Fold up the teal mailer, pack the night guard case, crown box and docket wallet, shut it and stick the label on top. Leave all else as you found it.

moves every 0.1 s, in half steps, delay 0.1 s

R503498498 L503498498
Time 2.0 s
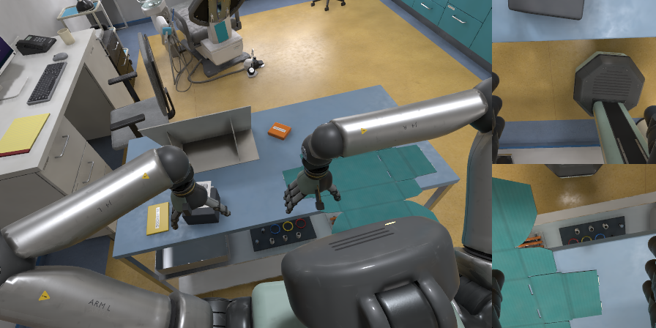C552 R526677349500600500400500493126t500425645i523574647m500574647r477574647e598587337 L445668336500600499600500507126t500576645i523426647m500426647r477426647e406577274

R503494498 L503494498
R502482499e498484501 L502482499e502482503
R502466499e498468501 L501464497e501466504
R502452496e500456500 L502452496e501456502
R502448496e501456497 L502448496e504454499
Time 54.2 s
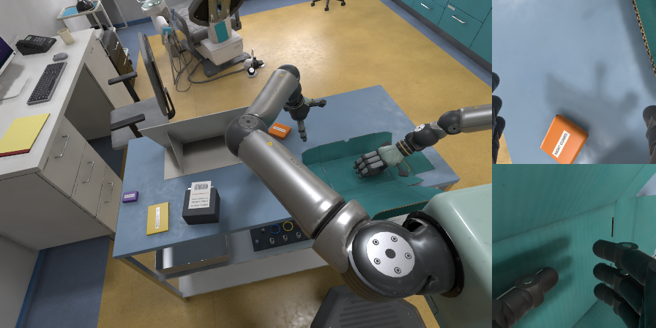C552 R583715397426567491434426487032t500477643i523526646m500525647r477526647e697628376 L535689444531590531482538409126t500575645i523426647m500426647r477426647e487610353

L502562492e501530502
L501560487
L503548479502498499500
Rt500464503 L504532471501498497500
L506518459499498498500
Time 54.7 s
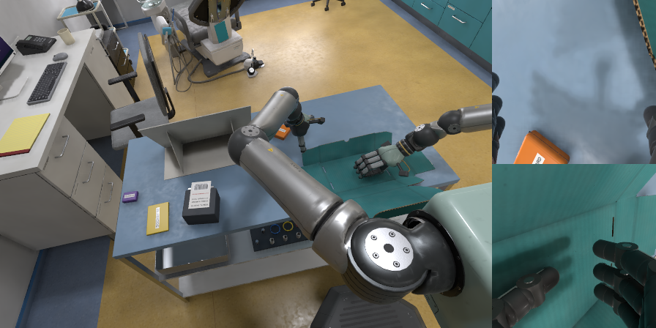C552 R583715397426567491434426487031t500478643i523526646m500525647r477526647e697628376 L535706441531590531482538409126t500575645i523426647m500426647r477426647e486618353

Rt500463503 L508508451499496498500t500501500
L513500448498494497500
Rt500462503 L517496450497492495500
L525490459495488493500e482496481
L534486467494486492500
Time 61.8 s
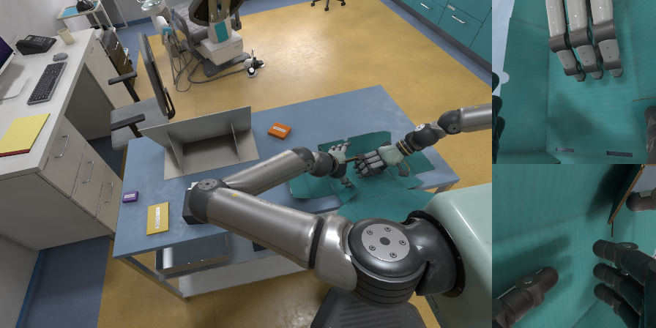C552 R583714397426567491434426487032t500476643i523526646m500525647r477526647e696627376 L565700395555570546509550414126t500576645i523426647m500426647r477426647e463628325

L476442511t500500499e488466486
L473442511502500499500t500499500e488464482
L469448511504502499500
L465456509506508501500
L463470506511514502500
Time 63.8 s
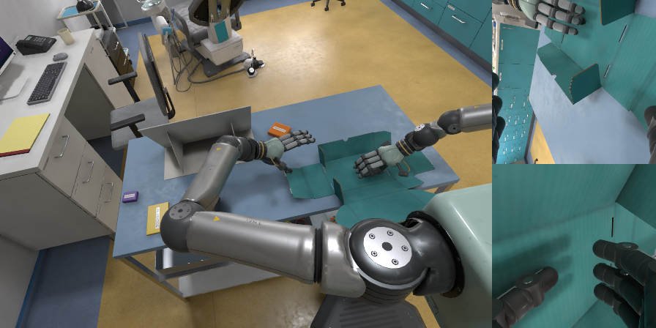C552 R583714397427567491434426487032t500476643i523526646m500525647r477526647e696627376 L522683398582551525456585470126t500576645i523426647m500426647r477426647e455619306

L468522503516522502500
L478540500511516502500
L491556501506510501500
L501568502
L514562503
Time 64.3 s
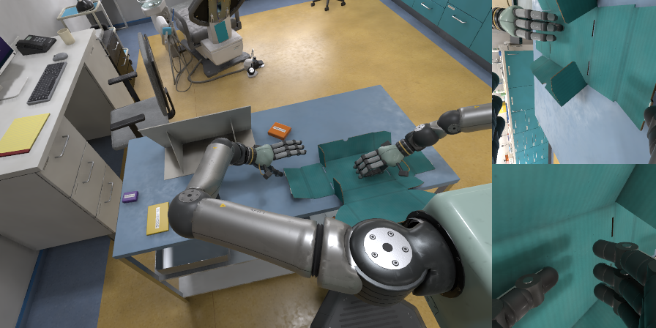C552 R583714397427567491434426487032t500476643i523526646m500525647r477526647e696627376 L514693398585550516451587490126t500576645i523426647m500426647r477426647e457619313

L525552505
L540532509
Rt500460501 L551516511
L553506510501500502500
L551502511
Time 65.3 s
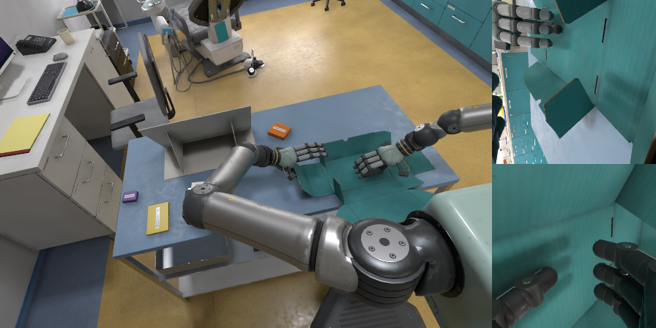C552 R583714397427567491434426487033t500476643i523526646m500525647r477526647e696627376 L534701402585551516450586490126t500577644i523426647m500426647r477426647e461627321

L529454507e499480503
Rt500462502 L534454508t500495503
L539458507t500493504
L542462508t500492504
L546466510t500492503
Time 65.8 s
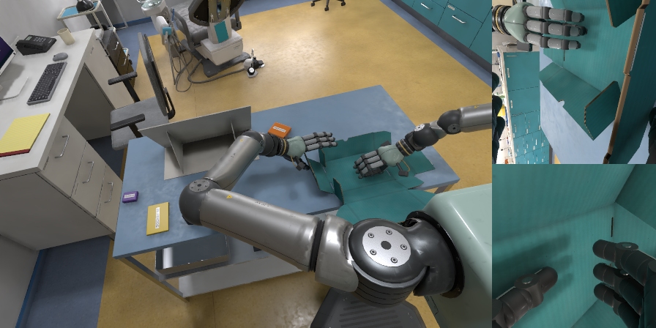C552 R583714397427567491434426487033t500476643i523526646m500525647r477526647e696627376 L542689403584551516450586490126t500579644i523426647m500426647r477426647e461622321

L546474510
L540480509t500495502
L528488505
L514494503
Lt500498501
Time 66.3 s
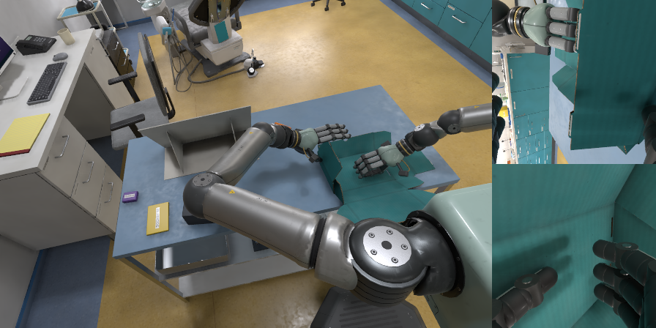C552 R583714397426567491434426487032t500476643i523526646m500525647r477526647e696627376 L551684405585551516450586490126t500573646i523426647m500426647r477426647e462622325

Rt500463502 Lt500499500
hold
Lt500500499
hold
Lt500501499
hold
L503500501
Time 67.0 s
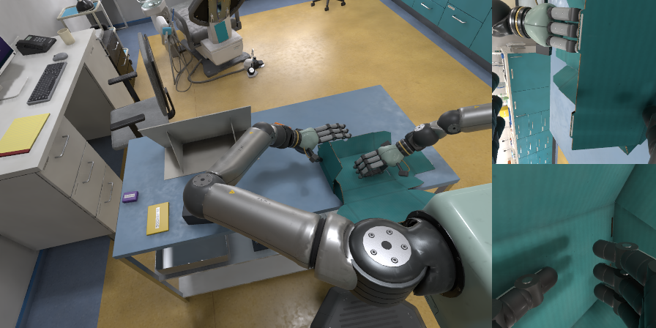C552 R583714397426567491434426487032t500476643i523526646m500525647r477526647e696627376 L551684405585550516451586490126t500574645i523426647m500426647r477426647e462622325

hold
Lt500500501
Rt500464502
hold
Rt500464503 L486504497t500495500i500504500m500504500r500504500
L457506490t500492500i500507500m500507500r500507500
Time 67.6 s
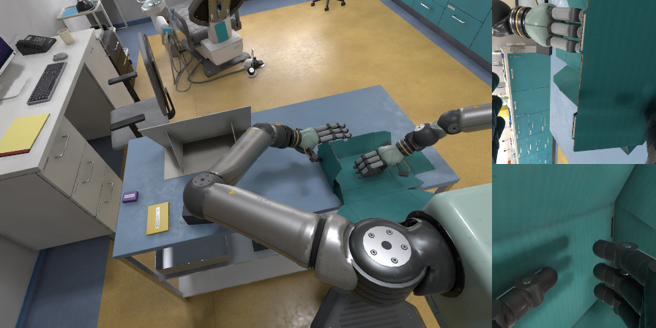C552 R583714397426567491434426487032t500476643i523526646m500525647r477526647e696627376 L551684405585551516450586490126t500576645i523426647m500426647r477426647e462622325

L435500486t500489500i500510500m500510500r500510500
L431484487t500490499i500510499m500510499r500510499
L437462490t500491499i500510499m500510499r500510499e485472471
L451434492t500493500i500511500m500510500r500510500
L475420495498498501500t500494500i500511500m500511500r500511500
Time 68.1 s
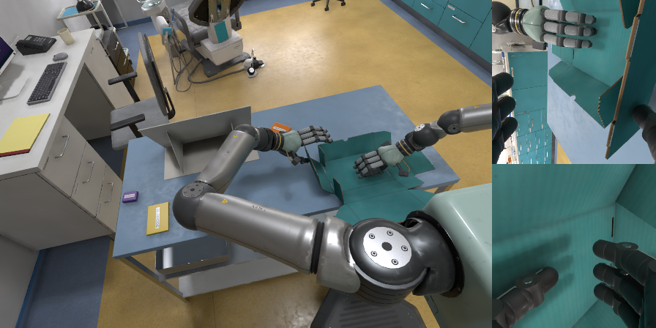C552 R583714397427567491434426487032t500476643i523526646m500525647r477526647e696627376 L535680402585550516451587490106t500563645i523440647m500440647r477440646e458618317

L499420503494496502500t500494500i500511500m500511500r500512500
L516444509489490502500t500493500i500512500m500512500r500512500
L522478514482482505500t500492499i500505500m500510500r500505500
L522502514478476507500t500491499i500505500m500505500r500505500
L523510516476474507500t500491500i500504500m500504500r500504500
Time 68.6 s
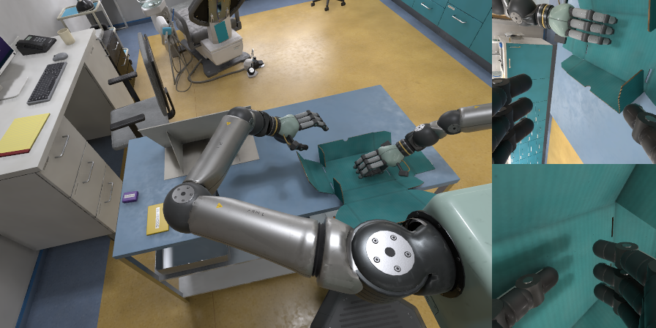C552 R583714397426567491434426487032t500476643i523526646m500525647r477526647e696627376 L534665403582554519450584479081t500555645i523455647m500456647r477455646e457613314

L520514515474472508500t500490500
L520514515474472508500t500494500i500505500m500506500r500505500
L520512515476472507500t500501500i500501500m500501500r500501500
L520512515477474509500t500501500
Rt500463502 L520512515477474509500t500499500i500501500m500499500r500500501
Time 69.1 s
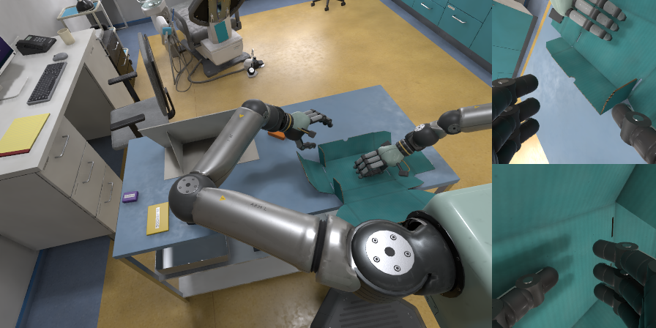C552 R583714397427567491434426487032t500476643i523526646m500525647r477526647e696627376 L540668407572564525454572448066t500545645i523460647m500461647r477460646e459613319

L521512517476472507500t500485499i500507500m500506500r500506500e516488535
L520514515474472508500t500499500i500499500m500499500r500500501
L520514515475474510500t500498500i500499500m500499500r500500499
Rt500462502 L520512515477474509500t500503500r500497500
L520510518476474507500m500498500
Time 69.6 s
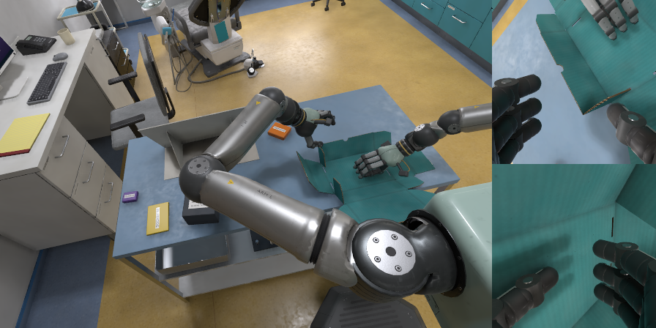C552 R583714397426567491434426487032t500477643i523526646m500525647r477526647e696627376 L545672411560576525466553422062t500541645i523461647m500461647r477461647e464610329

L521512517476474507500i500499500
L521514517477474509500
L524516518477474509500
L529520521480476506500
L541528528485484506500e547498551
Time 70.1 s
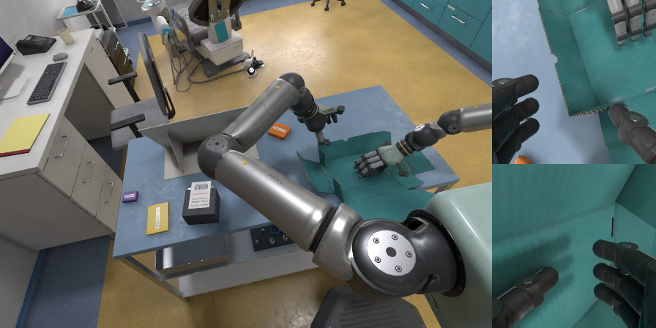C552 R583714397426567491434426487032t500476643i523526646m500525647r477526647e696627376 L550676416548585520485531406065t500542645i523460647m500460647r477460647e473608341

L554536536488490503500e558502557
L563544542494494502500
L564554541
L553560532
L536564521
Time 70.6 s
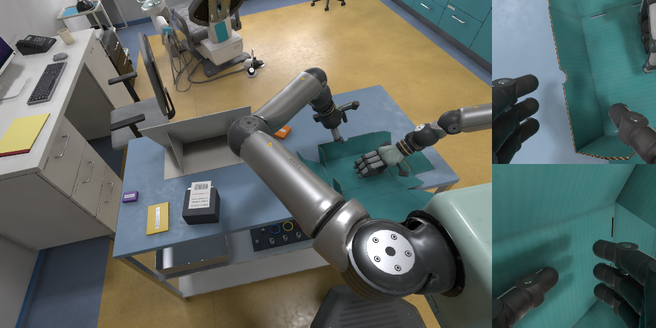C552 R583714397426567491434426487032t500477643i523526646m500525647r477526647e696627376 L564687426544588516493522403065t500542645i523460647m500460647r477460647e489611355

L521568513
L508570504
L500568500e508532502
Rt500461502 L499564496e508528504
L503552483
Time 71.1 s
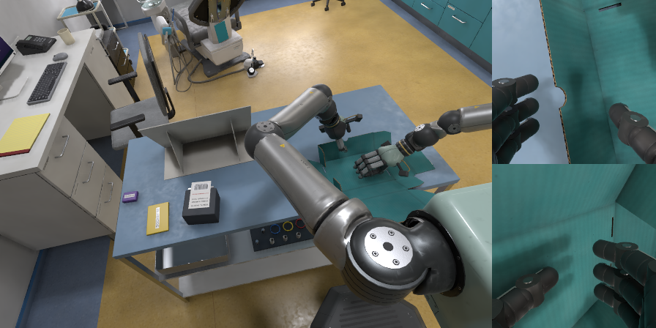C552 R583714397426567491434426487032t500477643i523526646m500525647r477526647e696627376 L570704429544588516493522403065t500542645i523460647m500460647r477460647e496621359

L506534467
L507518457
L508512451
L508512458
L505516472
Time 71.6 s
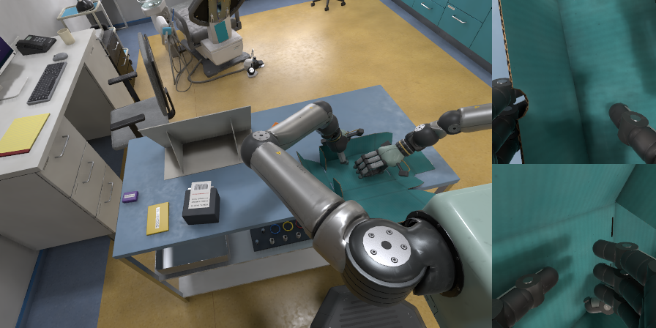C552 R583714397426567491434426487032t500476643i523526646m500525647r477526647e697627376 L571714421544588517493522403065t500542645i523458647m500460647r477460647e492626356

L503520486i500503500
L501522494i500504500
L501526497i500505500
L501534497i500506500
L501538497t500502501
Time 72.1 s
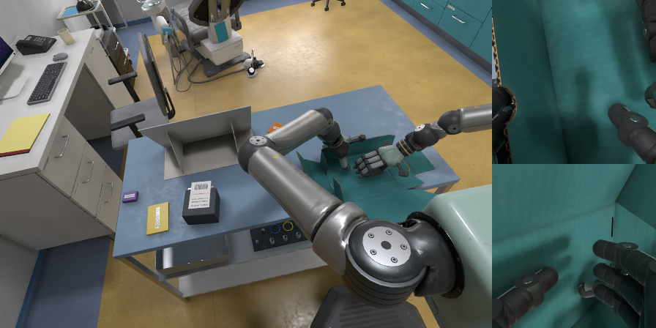C552 R583714397426567491434426486032t500476643i523526646m500525647r477526647e696627376 L572716416545588517493522403063t500541644i523456647m500460647r477460647e491628355

Lt500503502i500507500
Li500508500
Lt500505503
Lt500505503i500508500
Lt500505503
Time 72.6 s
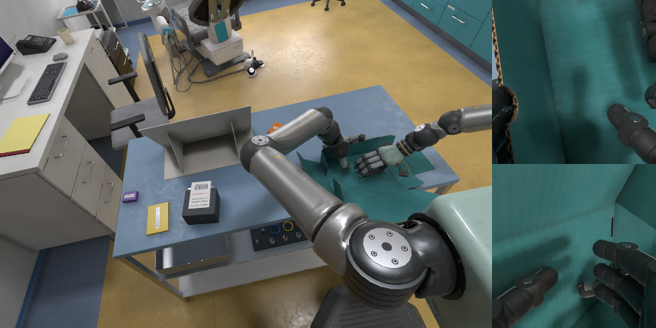C552 R583714397426567491434426486032t500476643i523526646m500525647r477526647e696627376 L572717416545588514493520402062t500540643i523457647m500460647r477460647e492628356

R508528494t500459501i500502500m500502500r500502500 Lt500506503
R508516494t500455499i500505500m500506500r500506500 Li500507500
R510502493t500452497i500509500m500509500r500509500 Li500507499
R517488493t500451495i500511500m500511500r500511500 Lt500506502
R530478494496502498500t500453493i500512500m500512500r500512500 Lt500506502
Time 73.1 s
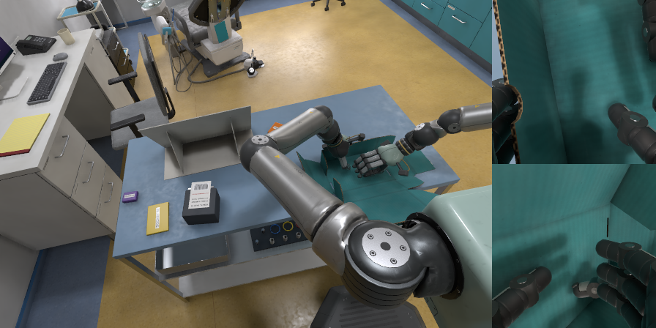C552 R582712397426567490434426487046t500467644i523530646m500530647r477530647e697627376 L572717416545588514493519402064t500541645i523460647m500460647r477460647e492628356

R546474503497504495500t500458492i500512500m500512500r500512500 Lt500506502
R561472512495508493500t500464490i500512500m500512500r500512500
R576472526496512491500t500471490i500512500m500512500r500512500e546464471 Lt500506502
R581470537495518489500t500481493i500512500m500512500r500512500e542460474
R569464545493522486500t500512506e531464479 Lt500506502i500504500
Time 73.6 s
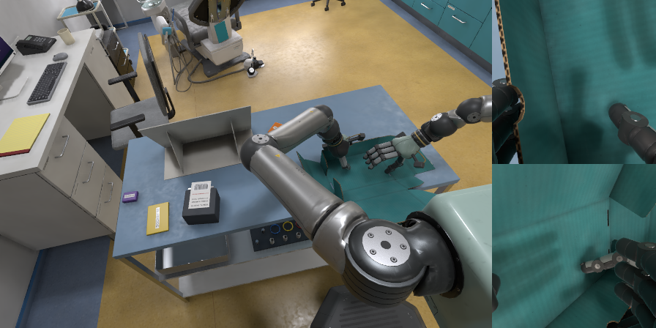C552 R596704399429570493430429492110t500420638i523547647m500547647r477547647e707620371 L572717417545588513493518402064t500542645i523461646m500460647r477460647e492628356

R553464546493524486500t500525509e519472485 Lt500506502e495518493
R538460552493530486500t500527509e507470493
R526458552491532487500t500518504 Lt500507502
R519458553490532485500
R516458555490534485500 Li500503500
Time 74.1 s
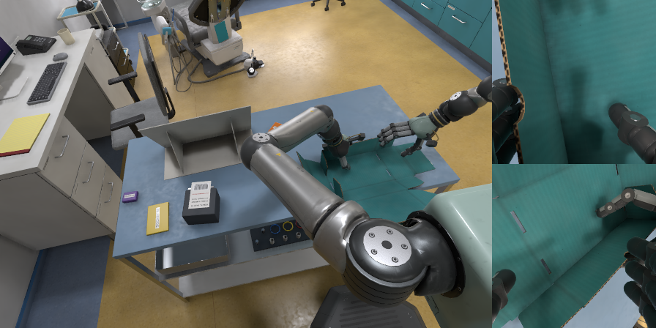C552 R610694412438579505423439516100t500438644i523555647m500555647r477555647e712611367 L572716417545588513493518402064t500541645i523460647m500460647r477460647e492627356

R510466554489534488500 Li500503499
R508476558489532491500 Lt500507501
R502484564488534493500 Lt500508501
R497494563489534495500
R494498562489534495500e456494528
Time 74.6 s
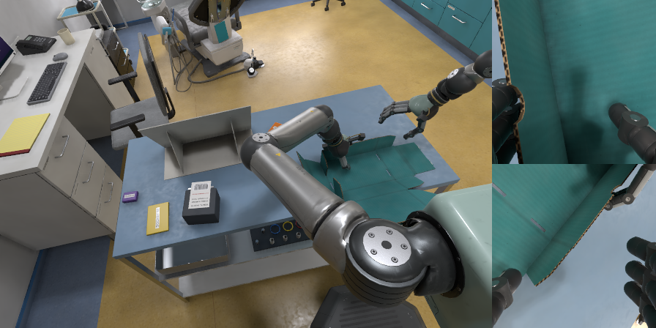C552 R613686428449585514428449547096t500442645i523555647m500555647r477555647e705605371 L572717417545589513493518402064t500542645i523460646m500460647r477460647e492627356

R494500562488534496500e451494528 Li500502500
R494504559489532498500e450498527
R494512552492528498500
R498526540493522497500
R499542523496514498500 Li500502500
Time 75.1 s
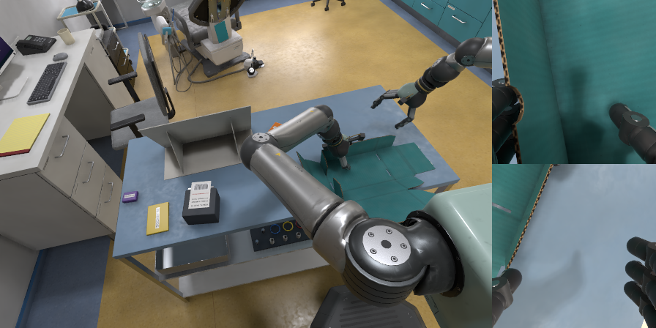C552 R612687444457588518445458572096t500442645i523555647m500555647r477555647e693605378 L572717417545588513493518402065t500542645i523460646m500460647r477460647e492627356

R501556509499508498500
R503564501
R502570496
R502564492
R504548478499502503500e511522498
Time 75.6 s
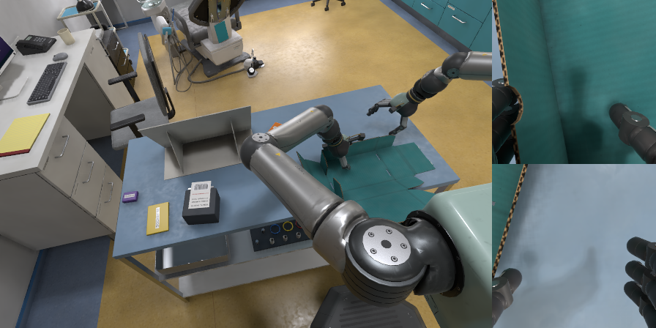C552 R612702447459589519449460576096t500442645i523555647m500555647r477555647e690613380 L572717417545588513493519402065t500542645i523460646m500460647r477460647e492627356

R510534464498504501500
R509518453497508502500t500501501
R503510447496510505500 Lt500507502
R491506448495512506500
R479504451492514506500
